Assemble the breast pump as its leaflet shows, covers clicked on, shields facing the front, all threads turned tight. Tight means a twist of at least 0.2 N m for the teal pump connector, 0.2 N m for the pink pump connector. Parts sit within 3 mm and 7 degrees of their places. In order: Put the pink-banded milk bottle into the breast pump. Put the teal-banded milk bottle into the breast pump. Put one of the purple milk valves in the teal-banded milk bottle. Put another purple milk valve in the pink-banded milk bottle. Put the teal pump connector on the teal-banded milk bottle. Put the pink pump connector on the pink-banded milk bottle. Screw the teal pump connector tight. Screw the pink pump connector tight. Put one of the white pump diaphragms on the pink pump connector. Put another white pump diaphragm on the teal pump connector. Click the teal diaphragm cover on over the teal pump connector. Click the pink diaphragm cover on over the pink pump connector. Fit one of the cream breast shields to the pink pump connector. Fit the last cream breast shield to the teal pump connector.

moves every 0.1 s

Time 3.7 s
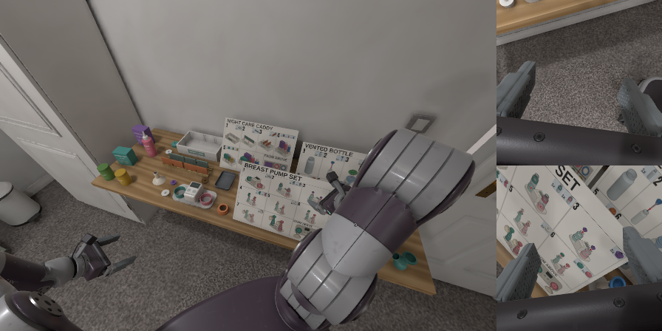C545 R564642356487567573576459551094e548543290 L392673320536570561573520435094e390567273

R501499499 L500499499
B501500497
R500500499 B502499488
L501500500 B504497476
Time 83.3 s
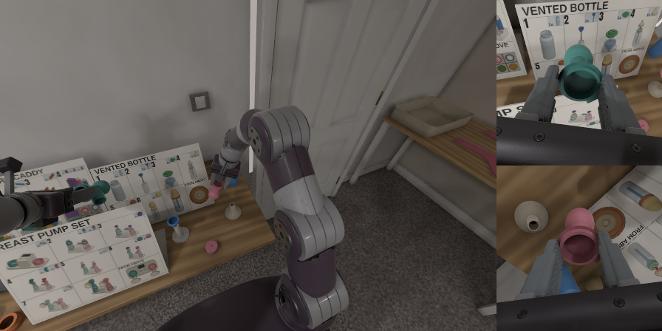C545 R472647371464593502408464515043e513551320 L388605330497565576600500504046e437535247

R524470509488547513500
R524470510488547514500
R525470510488546515500
R525470511487546517500
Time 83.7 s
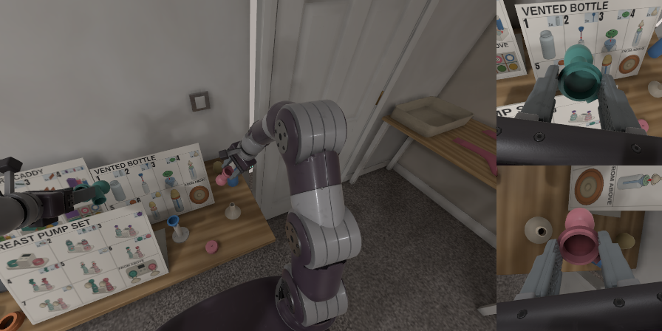C545 R482635375451586516451457576043e523544313 L388605330497565576600500504046e436535247

R525469511487546518500
R526469511487545519500
R527468511487545521500
R527468511488544523500
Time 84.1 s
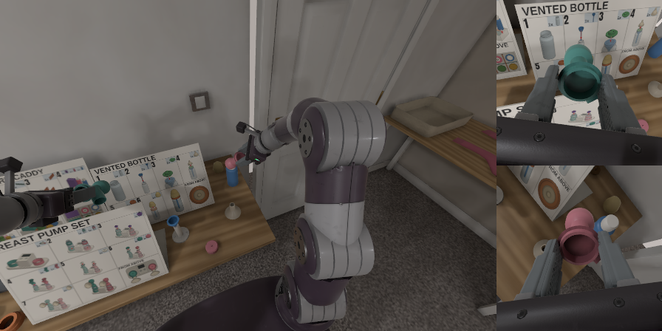C545 R493621381445575537523471593043e529539304 L388605330497565576600500504046e436535247

R527468511489542523500
R528467511490537521500
R528468511492530518500
R522475508496519512500
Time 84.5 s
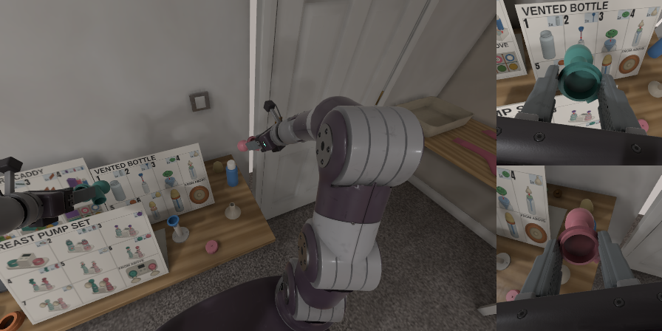C545 R505608386448565555571497571043e533536295 L388605330497564576600500504046e436535247

R515483505498509506500
R508490502
hold
hold
hold
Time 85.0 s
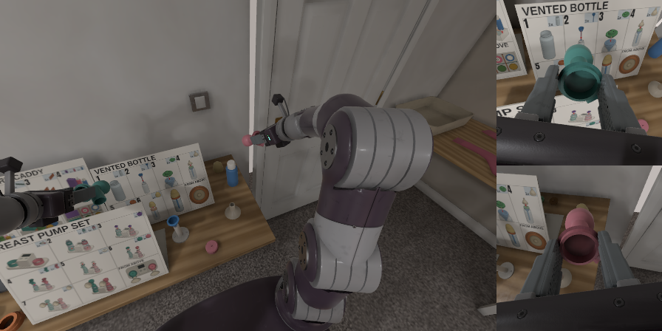C545 R508605387448564556574500567043e533535293 L388605330497565576600501504046e436535247

hold
hold
R500499499
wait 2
B500501500
R500499499 B500505500
B500511500
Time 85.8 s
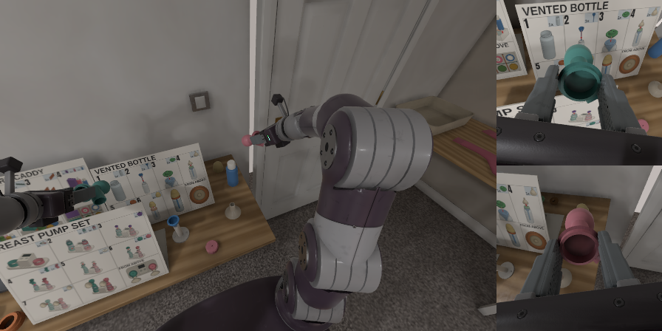C545 R507605387448564556574500568043e533535293 L388605330497565576600501504046e436535247

R498499498 B500517500
B500523500
B500529500
B500535500
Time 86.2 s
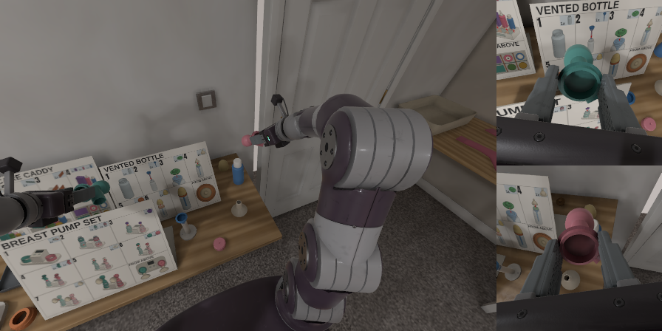C545 R507605387448564556574500568043e533535293 L388605330497565576600501504046e436535247

B500540500
B500544500
B500549500
B500553500
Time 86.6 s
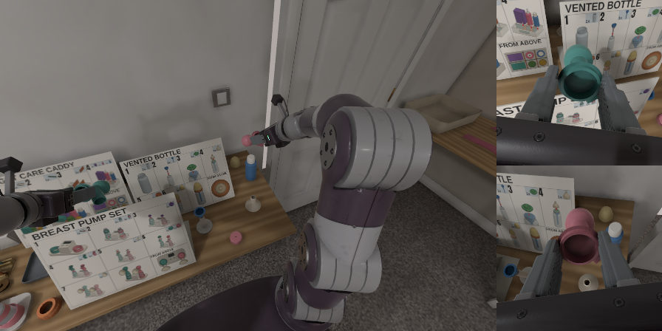C545 R507605387448564556574500568043e533535293 L388605330497565576600501504046e436535247

B500557501
B500561501
B500565500
B500567500
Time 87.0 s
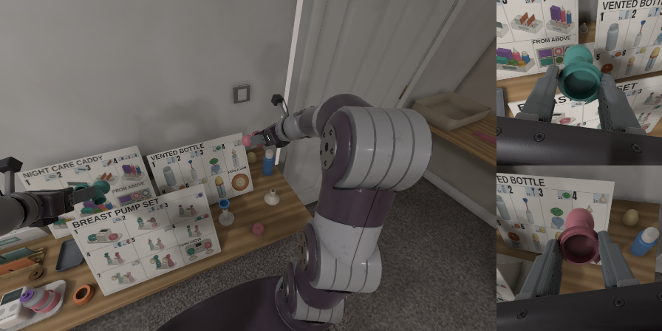C545 R507605387448564556574500568043e533535293 L388605330497565576600501504046e436535247

B500570500
B500571500
B499573500
B499574500
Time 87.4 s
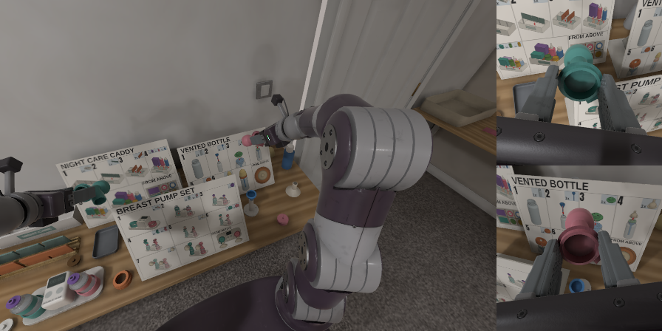C545 R507605387448564556574500568043e533535293 L388605330497565576600501504046e436535247

B500575500
B500575501
B500575501
B500574500
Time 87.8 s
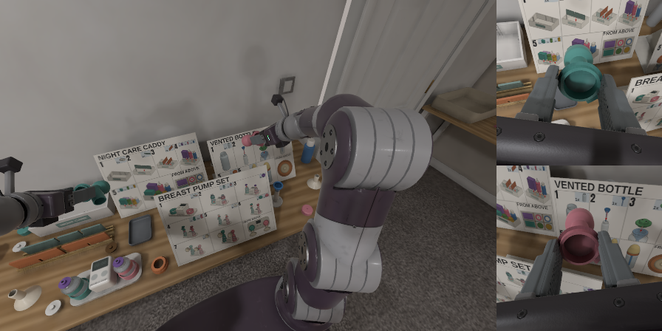C545 R508605387448564556574500568043e533535293 L388605330497565576600501504046e436535247

B500572500
B500571500
B500568500
R501499499 B500566500
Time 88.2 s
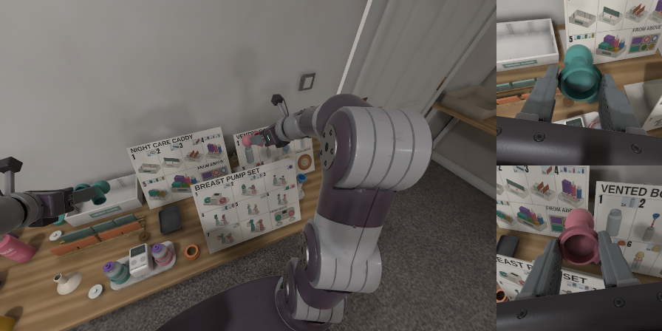C545 R508605387448564556574500568043e534535293 L388605330497564576600500504046e437535247

B500562500
B500559500
B500555500
B500550500
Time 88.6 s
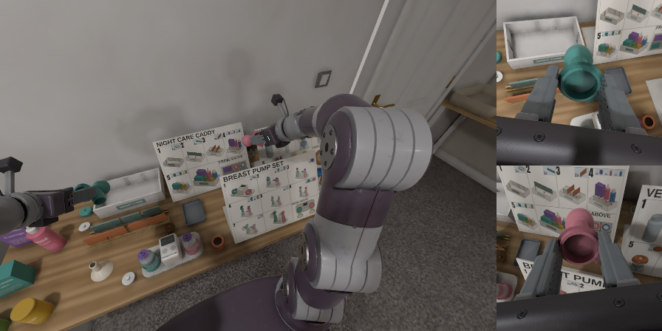C545 R508605387448564556574500568043e534535293 L388606330497564576600500504046e437535247

B500547501
B500541501
B500535500
B500530500
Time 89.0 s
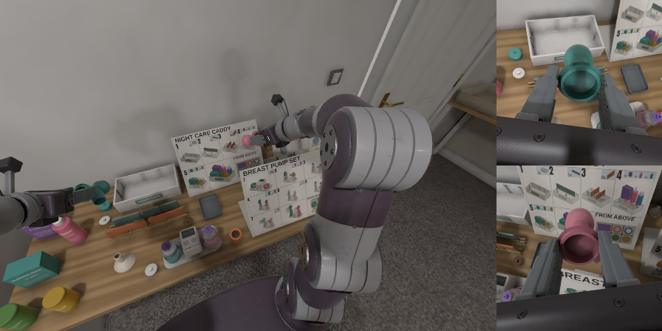C545 R508605387448564556574500568043e534535293 L388606330497564576600500504046e437535247

B500525500
B500519500
B500514500
B500507500
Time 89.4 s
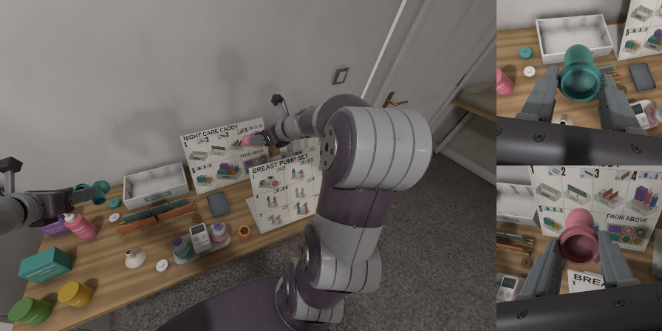C545 R508605387448564556574500568043e534535293 L388606330497564576600500504046e437535247

hold
hold
hold
hold
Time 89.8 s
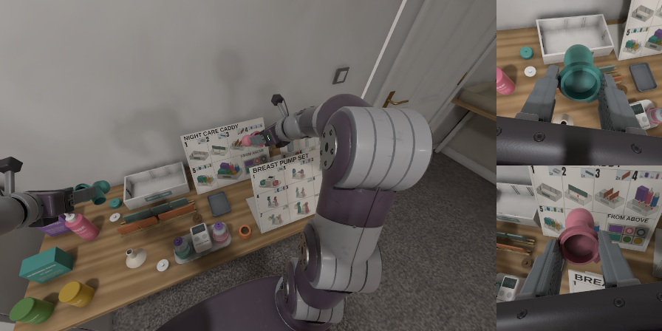C545 R507605387448564556574500568043e533535293 L388605330497565576600501504046e436535247

hold
L504505499497502498500
L512511501494504496500
L520519503488506493500
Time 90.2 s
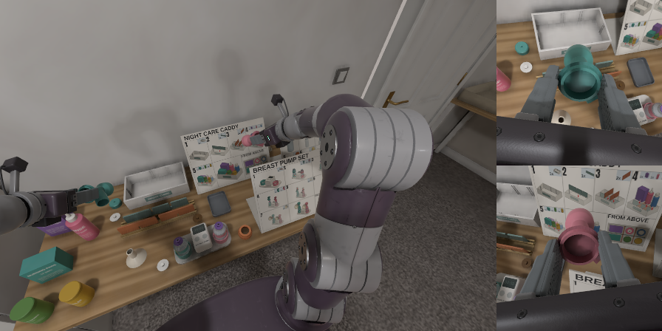C545 R508605387448564556574500568043e533535293 L390608330501568573600498501046e435535248

L526525502483508491500
L528528502480509492500
L530530501477510494500
L529531501476509497500
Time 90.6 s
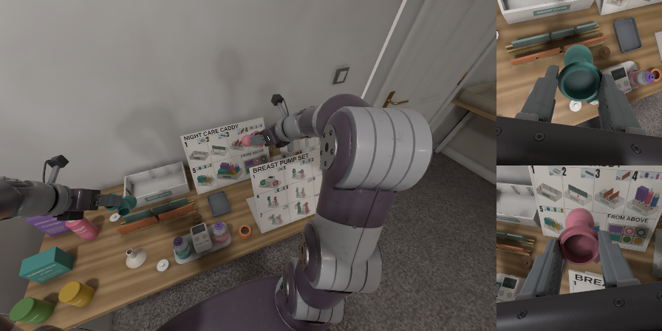C545 R508605387448564556574500568043e533535293 L402620332517585550599485491046e431537257

L528532501476508501500
L528531501477507506500
L529532501478507509500
L527531502482506511500
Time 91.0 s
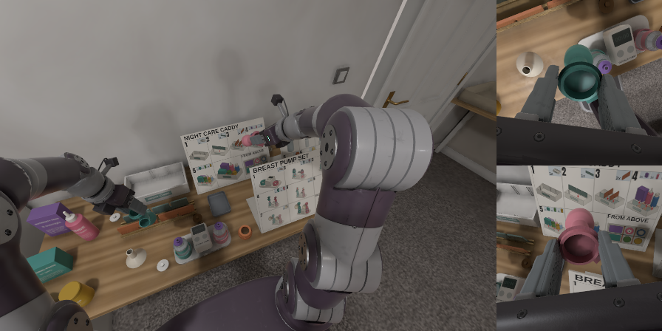C545 R507605387448564556574500567043e533535293 L414634333514598515598488485046e430541271

L525530502486505512500
L519522502492504509500
L514515501496502506500
L507506500
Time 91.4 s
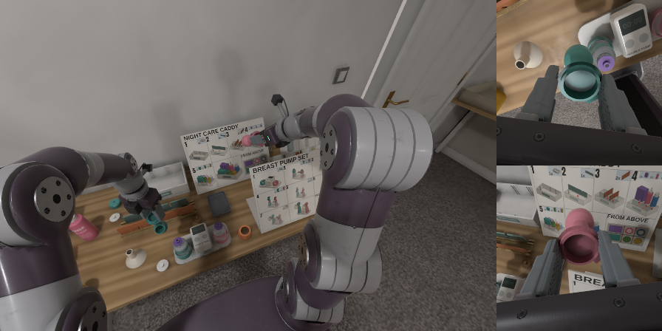C545 R507605387448564556574500568043e533535292 L422644334501600500598499480046e435546280

L502501499
hold
hold
hold
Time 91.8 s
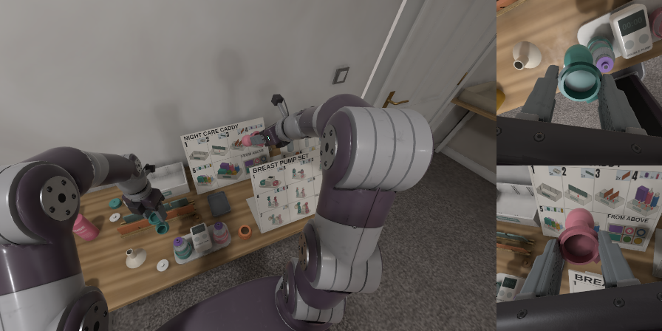C545 R508605387448564556574500568043e533535293 L423645334501600500598499481046e435546281

L500499499499500500500
L499499499
hold
L499499499
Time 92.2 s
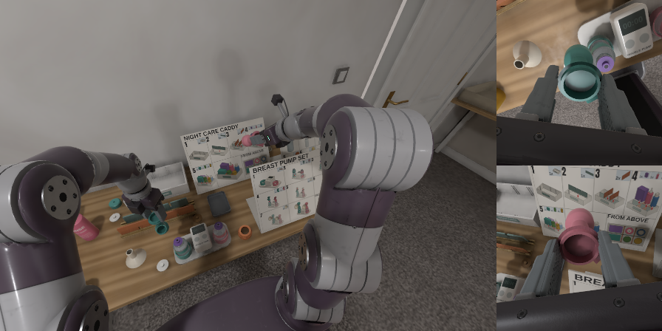C545 R508605387448564556574500568043e533535293 L422645334501600499598499481046e435546281

hold
hold
L505501495
L512503491501500499500
L519505487
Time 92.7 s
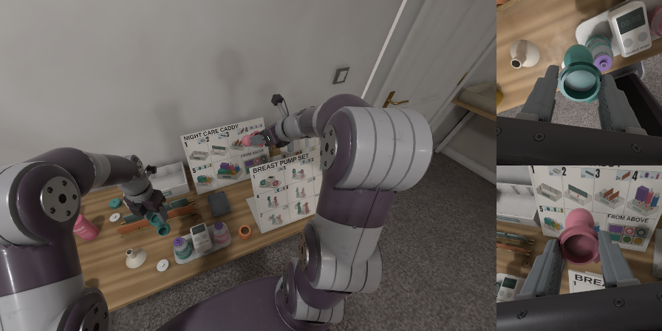C545 R508605387448564556574500568043e533535292 L425646333501600500598499481046e436545280

L524506484500500498500
L522508486
L517510489
L509510493500500499500
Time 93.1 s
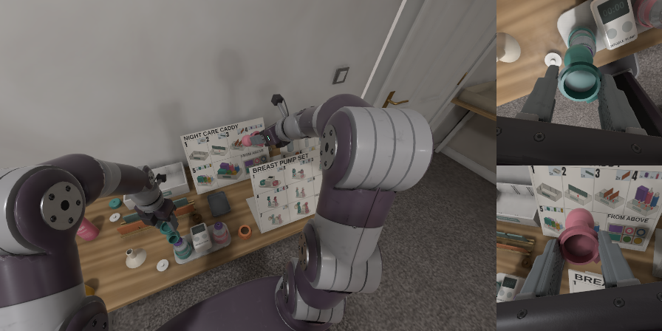C545 R507605387448564556574500568043e533535293 L433650328502600500598498481046e439544278

L503508497
L500504498
hold
hold
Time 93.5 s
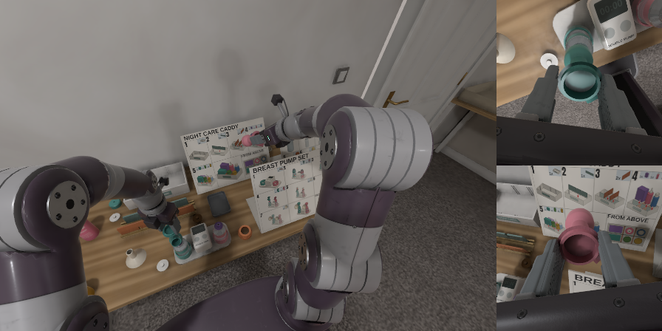C545 R507605387448564556574500568043e533535293 L434652327503600500598497480046e439545279

hold
L500500499
L501501500
L502502500
